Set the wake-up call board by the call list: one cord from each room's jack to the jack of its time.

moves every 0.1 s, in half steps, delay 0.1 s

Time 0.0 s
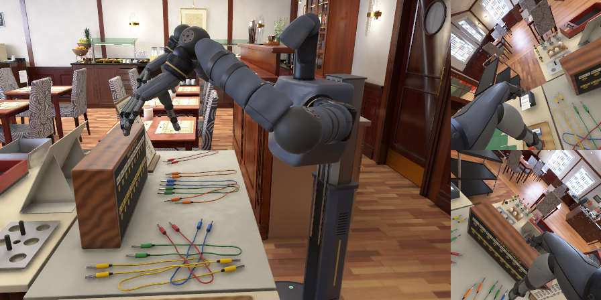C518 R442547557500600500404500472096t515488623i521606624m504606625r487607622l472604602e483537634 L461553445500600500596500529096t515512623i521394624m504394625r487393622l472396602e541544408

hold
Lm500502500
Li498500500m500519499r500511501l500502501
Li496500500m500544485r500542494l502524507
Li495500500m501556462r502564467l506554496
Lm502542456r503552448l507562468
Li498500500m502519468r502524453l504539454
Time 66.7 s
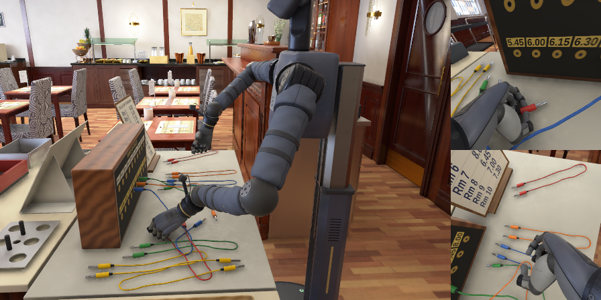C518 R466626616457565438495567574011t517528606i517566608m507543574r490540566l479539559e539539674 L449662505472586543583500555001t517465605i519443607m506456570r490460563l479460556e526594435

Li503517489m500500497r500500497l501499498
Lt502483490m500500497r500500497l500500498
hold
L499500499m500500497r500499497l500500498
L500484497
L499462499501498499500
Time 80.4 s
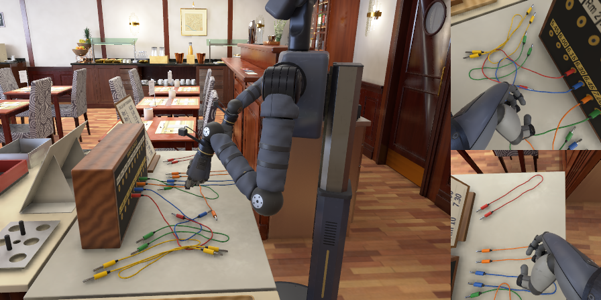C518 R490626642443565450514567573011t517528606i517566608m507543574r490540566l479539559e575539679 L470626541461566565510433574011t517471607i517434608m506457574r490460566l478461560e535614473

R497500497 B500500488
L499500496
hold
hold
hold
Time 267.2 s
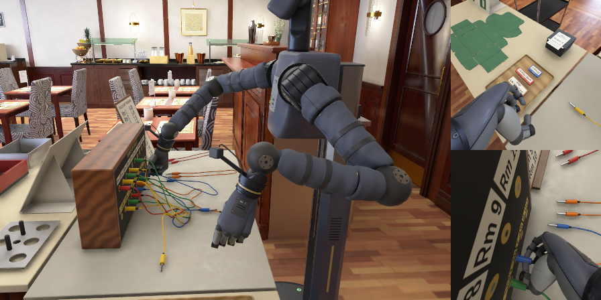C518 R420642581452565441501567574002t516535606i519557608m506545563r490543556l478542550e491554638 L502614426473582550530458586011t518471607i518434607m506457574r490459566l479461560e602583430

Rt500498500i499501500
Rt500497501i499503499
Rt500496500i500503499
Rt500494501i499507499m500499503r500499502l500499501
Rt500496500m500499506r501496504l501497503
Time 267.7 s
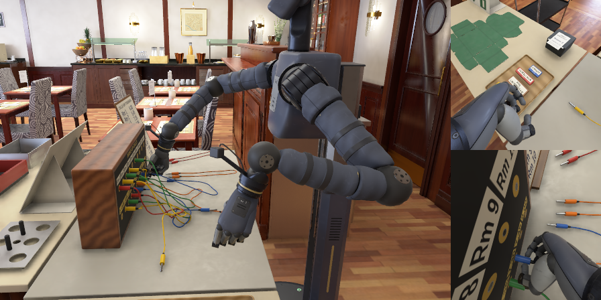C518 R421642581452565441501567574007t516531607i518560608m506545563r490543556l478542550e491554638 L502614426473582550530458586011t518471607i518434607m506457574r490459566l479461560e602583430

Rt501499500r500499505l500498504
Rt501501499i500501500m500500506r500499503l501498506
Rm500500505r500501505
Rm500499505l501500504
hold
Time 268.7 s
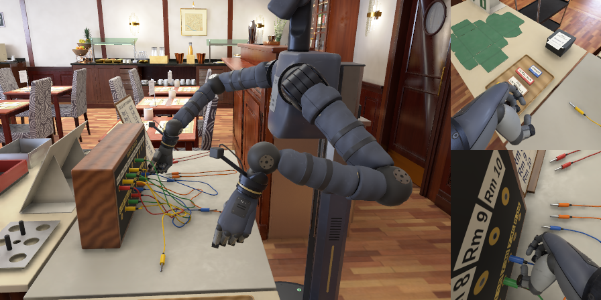C518 R426638584452566443501566575011t517528606i517566608m506543574r490541565l478539559e494552642 L502614426473582550530458586011t518471607i518434607m506457574r490459566l479461560e602583430

R566468536516496502500
R562482540524496502500
R548502540530494502500
R535516539533492502500e499498499
R529522539534494503500e494502494
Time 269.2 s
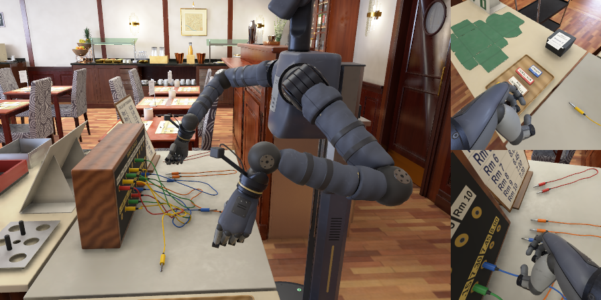C518 R441634595453576455497549587011t517528606i517566608m506543574r490540566l478539560e501547652 L502614426473582550530458586011t518471607i518434607m506457574r490459566l479461560e602583430

R531522537532494505500e496504496
R532522539532492505500e497510494
R531522537532492505500
R531524537532494505500
R521530530530494505500
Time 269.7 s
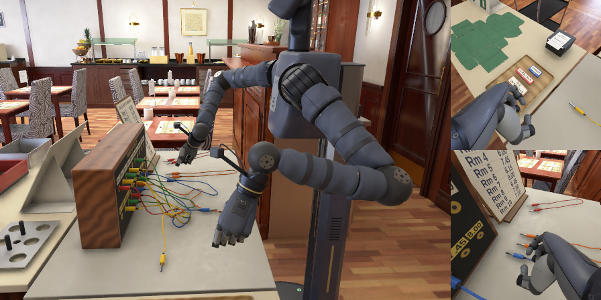C518 R449640606452584475489522597011t517528606i517566608m506543574r490540566l478539560e500549651 L502614426473582550530458586011t518471607i518434607m506457574r490459566l479461560e602583430

R511540520524494505500
R500544511518496504500
R496540504513498504500
R496526501507500502500
R499512501503500500500
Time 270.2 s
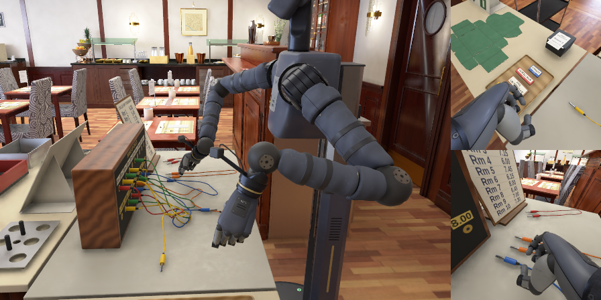C518 R451651611449586491484501599011t517528606i517566608m506543574r490540566l478539560e497556645 L502614426473582550530458586011t518471607i518434607m506457574r490459566l479461560e602583430

hold
hold
hold
R486502497
R472506497
R468510495500498500500
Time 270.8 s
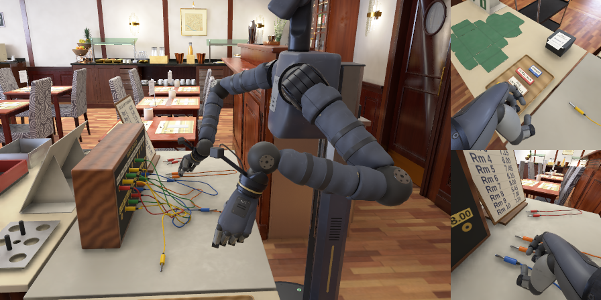C518 R450652611449586492484500599011t517528606i517566608m506543574r490540566l478539560e497558643 L502614426473582550530458586011t518471607i518434607m506457574r490459566l479461560e602583430

R468512495
R475518497
R484522498
R493524498
R497524500
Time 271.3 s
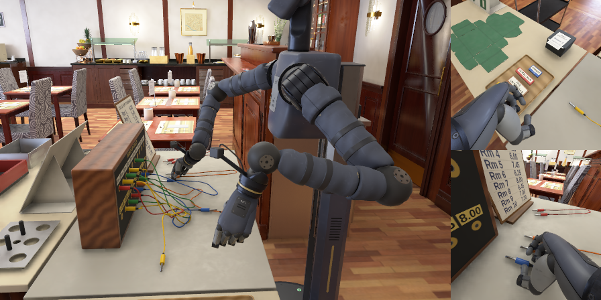C518 R442656610449586491483500599011t517528606i517566608m506543574r490540566l478539560e494560639 L502614426473582550530458586011t518471607i518434607m506457574r490459566l479461560e602583430

R500522500
R501518501
R501512501
R500510500
hold
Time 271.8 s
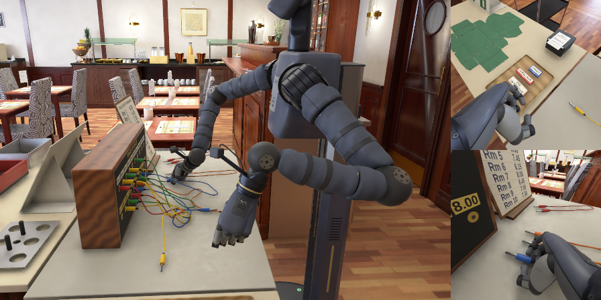C518 R442662610449586491483500599011t517528606i518566608m506543574r490540566l478539560e494564637 L502614426473582550530458586011t518471607i518434607m506457574r490459566l479461560e602583430

hold
hold
Rt500505500i500495500
hold
hold
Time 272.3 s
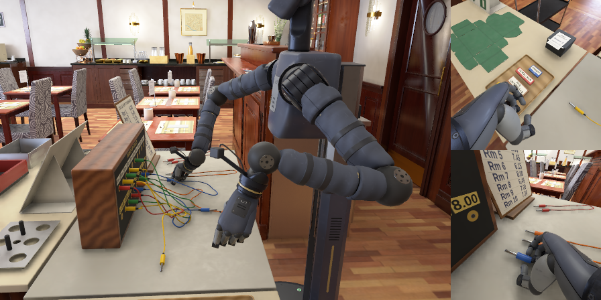C518 R442662610449586492483500599010t518529606i518565608m506543574r490540566l478539560e494564637 L502614426473582550530458586011t518471607i518434607m506457574r490459566l479461560e602583430

Ri501495500
Ri501495500
Rt500501500i500501500
Rt500501499i500497498
Rt501508496i502491495m500500498r500500498l501500498
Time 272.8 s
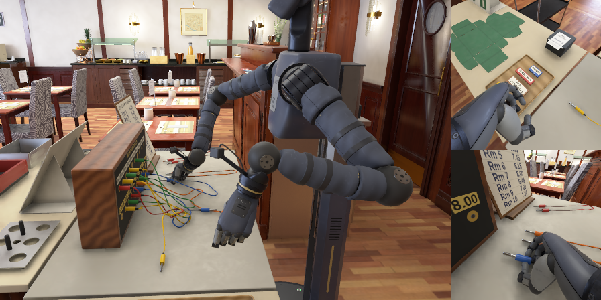C518 R442662611449586492483500599003t518533606i519559608m507543574r490540566l478539560e494564637 L502614426473582550530458586011t518471607i518434607m506457574r490459566l479461560e602583430

Rt501514492i503484491m500500497r500500497
Rm500500497l501500497
Rt501512495i501489495m500500497r500500497l501500497
Rm500500497r500500497
Rt501507497i501493497m500500497r500500497l500500498
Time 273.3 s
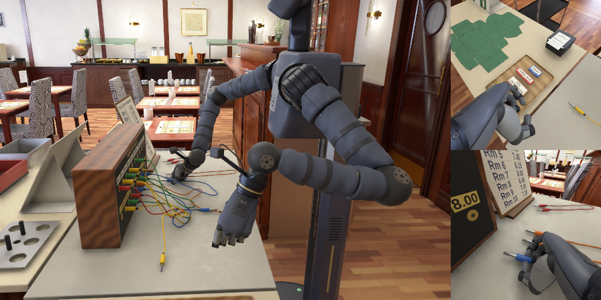C518 R442662610449586491483500599001t518535605i519557607m507543570r490540563l479539556e494564637 L502614426473582550530458586011t518471607i518434607m506457574r490459566l479461560e602583430

Rt501509496i502491496m500500497r500500497l500500498
Rt501511494i502489494m500500497l500500498
R500490500t501514493i502487493m500500497r500501497l500501498
R500470500t502516491i503486491l500501498e497476511
R499446501497500500500t501511494i502489494m500501498e498458524
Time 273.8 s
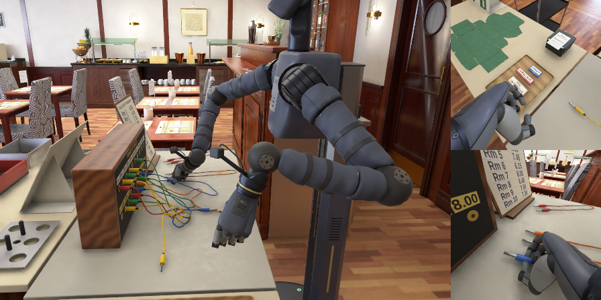C518 R442662610449586491483500599001t518535606i519557607m507543565r491540559l479539553e494564637 L502614426473582550530458586011t518471607i518434607m506457574r490459566l479461560e602583430

R499426501496500499500t501507497i499493497m500501498r499501498l500501498
R500414500490502498500i501492496l500501499
R499404499480504497500t502510495i501490495m500501499r499501499
R497402500472506494500t502512494i502488493r500502500l500501500
R496404501466506494500t502514493i502487492
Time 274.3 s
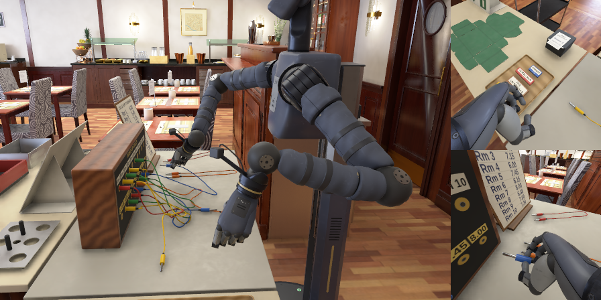C518 R442644610450586487484506599002t518534606i519558608m507544563r490541556l478541551e497550647 L502614426473582550530458586011t518471607i518434607m506457574r490459566l479461560e602583430

R496408499465506495500t502515491i502485490e549446553
R496410499465506495500t503517490i501484489e548452543
R484432498468504495500e538464533
R466470497472504497500t502515492i503486491r500500499
R458500497480504497500i503485491
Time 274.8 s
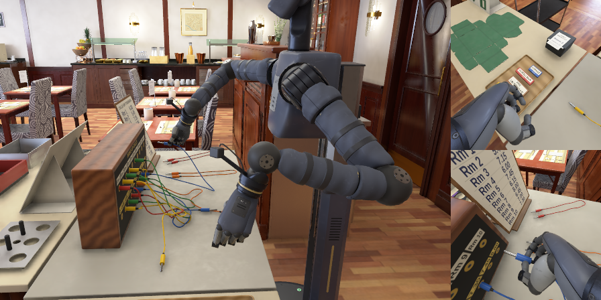C518 R440616609453579461492540591001t519535605i518557607m507545562r490543556l478542551e509536661 L502614426473582550530458586011t518471607i518434607m506457574r490459566l479461560e602583430

R459514498490502498500t501512494i502488493
R473518498494500500500t501509496i502490495
Rt501507497i499493496
Ri495493496
R501500501
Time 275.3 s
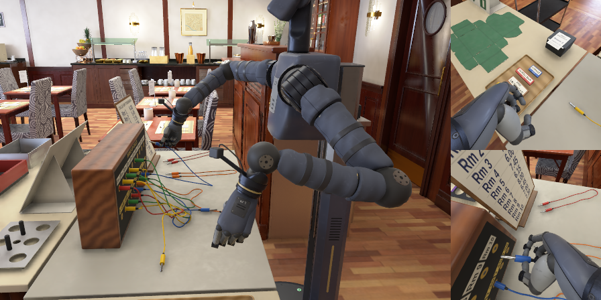C518 R432618608453575453494550586001t518535606i522557608m507545562r490543556l478542551e507537659 L502614426473582550530458586011t518471607i518434607m506457574r490459566l479461560e601584430

hold
hold
hold
R497504500502500490500
R493506498502498482500
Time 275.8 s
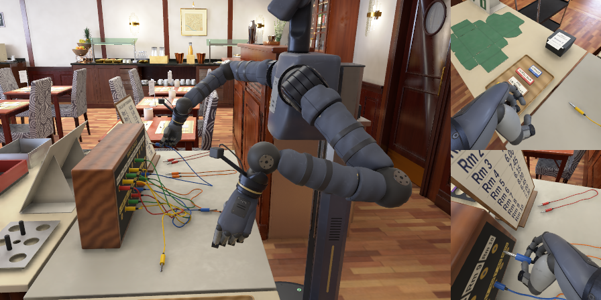C518 R432618608453575453494550586002t519534606i519558608m507545562r490543556l478542551e507537659 L502614426473582550530458586011t518471607i518434607m506457574r490459566l479461560e601584430

hold
hold
R500500500
hold
R499500501
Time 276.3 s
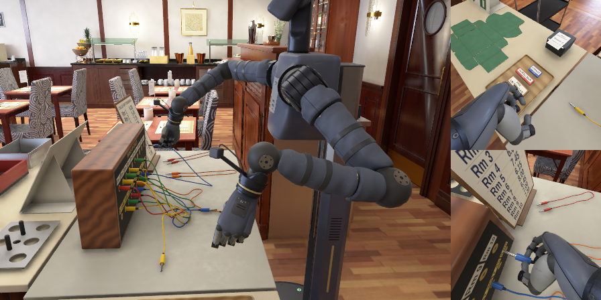C518 R431619608460579453497550587002t519534606i519558608m507545562r490543556l478542551e505536657 L502614426473582550530458586011t518471607i518434607m506457574r490459566l479461560e601584430

R493500501
R487500501
R484498501
R484498498
R484498498
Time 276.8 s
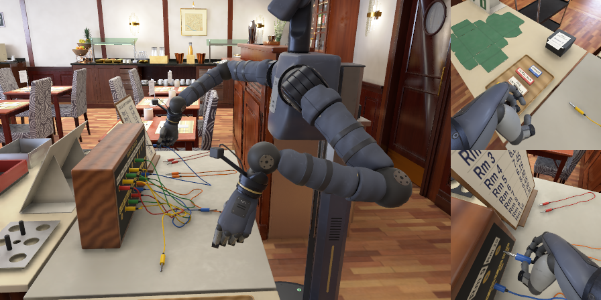C518 R429619608460579453497550587002t519534606i519558608m507545562r490543556l478542551e504537656 L502614426473582550530458586011t518471607i518434607m506457574r490459566l479461560e601584430

R486498500
R487496498
R489494500
R492494500
R492494500
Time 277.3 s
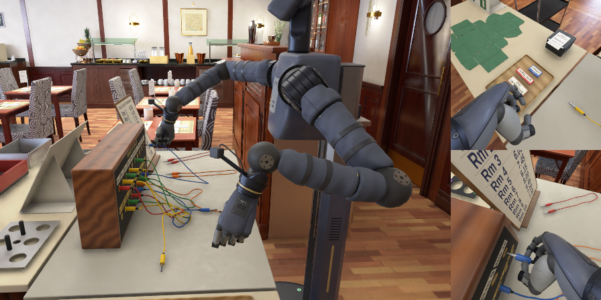C518 R425618608460579453497550587002t519534606i519558608m507545562r490543556l478542551e502537654 L502614426473582550530458586011t518471607i518434607m506457574r490459566l479461560e601584430

hold
hold
hold
R490498498
R483496497
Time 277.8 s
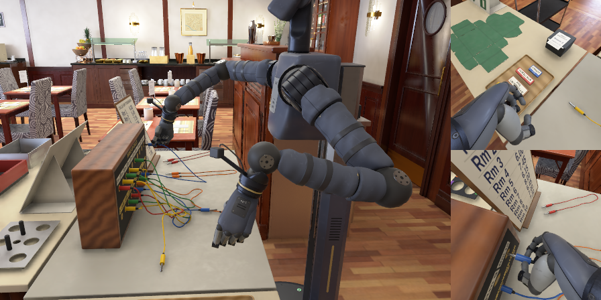C518 R424618608460579453497550587002t519534606i519558608m507545562r490543556l478542551e501536654 L502614426473582550530458586011t518471607i518434607m506457574r490459566l479461560e601584430

R480492497t502509496i502491494
R480490497t502511495i502489493
R483494494500500500500t502513494i502487492
R482496490t503514493i502485491
R480500491t504515492i503484490
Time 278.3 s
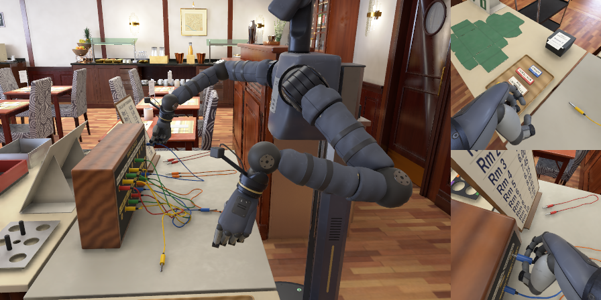C518 R421617607460579454498550587002t517535605i520558608m507545562r490543556l478542551e499536652 L502614426473582550530458586011t518471607i518434607m506457574r490459566l479461560e601584430

R479504493t504516491i503483489
R479506498t504516492
R477504503
R477502505t503516492
R479498507
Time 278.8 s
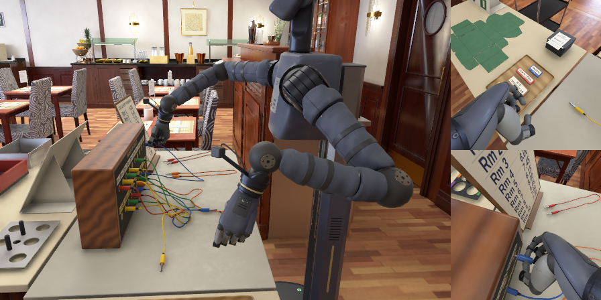C518 R419618607460579454498550587001t517535605i519558607m507545562r490543556l478542551e498537651 L503614426473582550530458586011t518471607i518434607m506457574r490459566l479461560e601584430

R479494507
R477492505
R477494500
R484498498
R497498500e501492501 L496500501
